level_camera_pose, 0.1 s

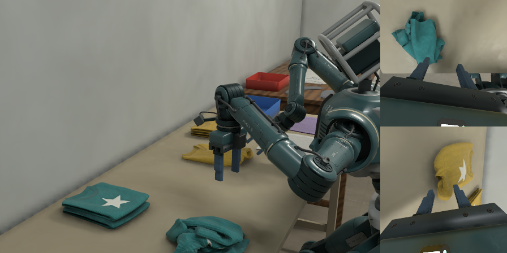R 245 609 1684, -62 73 30, -66 -69 30, 48. L 102 498 1175, 0 100 0, 63 0 78, 66. Base. Camera 676, 0 30 95, 100 0 0
R561652671438573530434431530048 L525625544500600500563500578066 B500500500

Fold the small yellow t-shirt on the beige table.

R565647674447581526425441530053
